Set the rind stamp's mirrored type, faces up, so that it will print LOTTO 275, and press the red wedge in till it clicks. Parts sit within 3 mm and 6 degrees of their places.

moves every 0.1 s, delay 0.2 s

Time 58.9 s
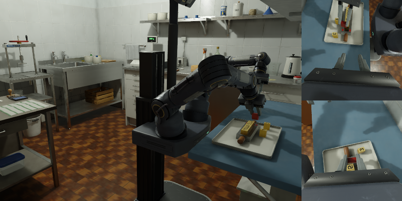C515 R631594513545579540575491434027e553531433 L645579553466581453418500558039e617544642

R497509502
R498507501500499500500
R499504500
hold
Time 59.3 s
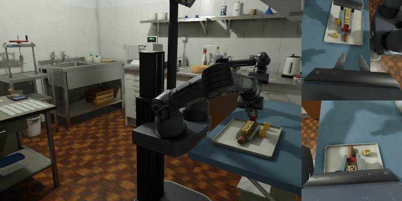C515 R630598516541580544581490442027e556535432 L645579553466581453418500558039e617544642

hold
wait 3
R497500497500500499500
R495502495
R495503496
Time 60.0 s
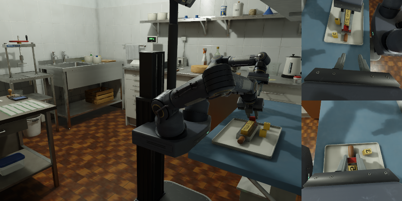C515 R630599515541580544581490442027e555535432 L645579553466581453418500558039e617544642

R497503498
R497502500
R497501502
R498502501
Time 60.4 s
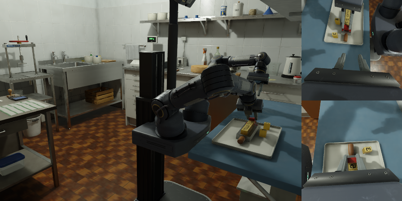C515 R629601514542579544581489442027e554535431 L645579553466581453418500558039e617544642

R499504501501500502500
R500506500504500505500
R500507500505500506500
R500505500504500505500
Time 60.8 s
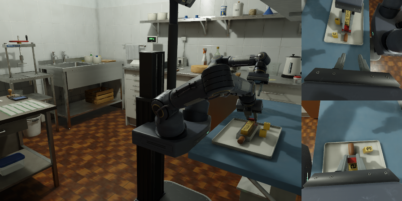C515 R629602514541580545581491442027e556537430 L645579553466581453418500558039e617544642

R500503500502500503500
hold
hold
R499503500
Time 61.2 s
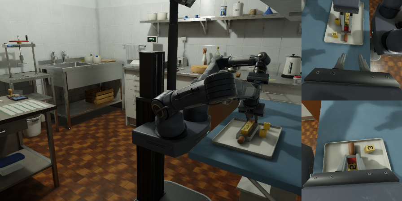C515 R630604514535580549581499442027e557541429 L645579553466581453418500558039e617543642

R499505500
R499508500
R499512500
R499515499
R499517499
hold
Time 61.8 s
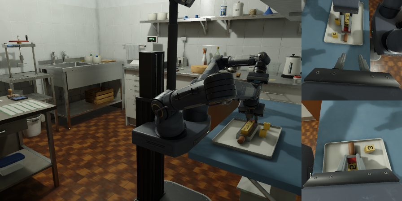C515 R630604514536579549581499442027e557542429 L645579553466581453418500558039e617543642

hold
R498515500
R498513500
R498508500
R498503500
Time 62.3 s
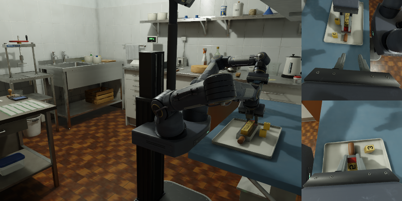C515 R630604514536579550581499442027e557542429 L645579553466581453418500558039e617544642

R498500500
R498497500
L498499500
hold
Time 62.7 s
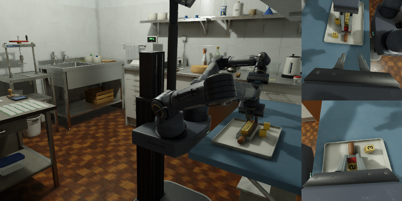C515 R630604514536579549581499442027e557541429 L645579553466581453418500558039e617544642

hold
hold
hold
R498497500500500500512
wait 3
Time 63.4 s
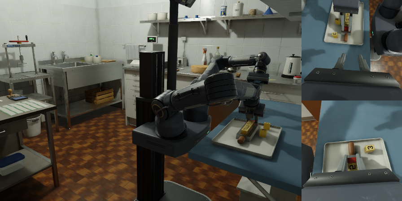C515 R630604514536580549581499442027e557541429 L645579553466581453418500558039e617543642

hold
hold
hold
hold
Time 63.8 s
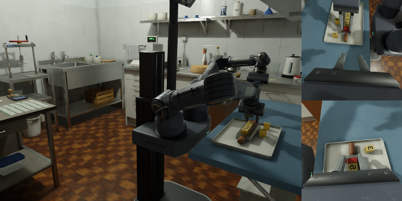C515 R630603514535580549581499442039e557541429 L645579553466581453418500558039e617544642

R499494500
R499486499
R496476498
R492470495
R483470489
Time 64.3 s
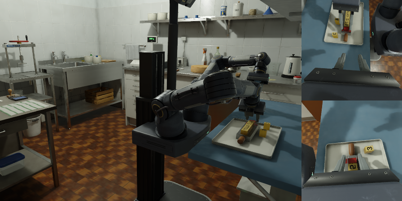C515 R629598514535580549581499442039e555539429 L645579553466581453418500558039e617544642

R474473483
R468475479
R466474477
R468476479
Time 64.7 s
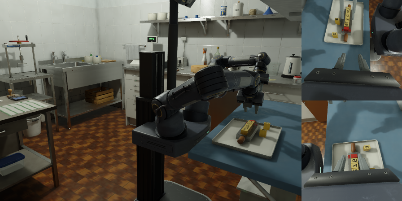C515 R621587508536580549581499442039e541534425 L645579553466581452418500558039e617544642

R471479481
R479486487500500501500
R489492493
hold
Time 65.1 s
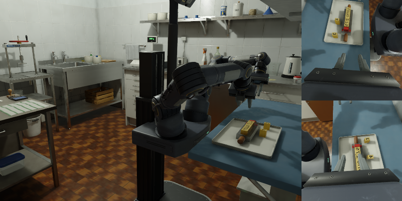C515 R608577499536580549581499442039e525533422 L645579553466581453418500558039e617544642

R498499499
hold
hold
hold
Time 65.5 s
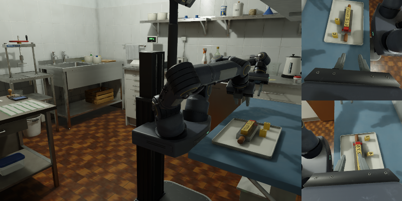C515 R607576498535580549581500442039e524533422 L645579553466581453418500558039e617544642

hold
hold
hold
hold
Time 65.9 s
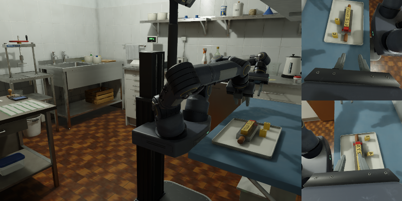C515 R607576498535580549581500442039e524533422 L645579553466581453418500558039e617544642

hold
hold
hold
hold
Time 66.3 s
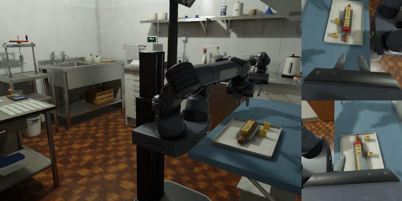C515 R607576498535580549581500442039e524533422 L645579553466581453418500558039e617544642

done
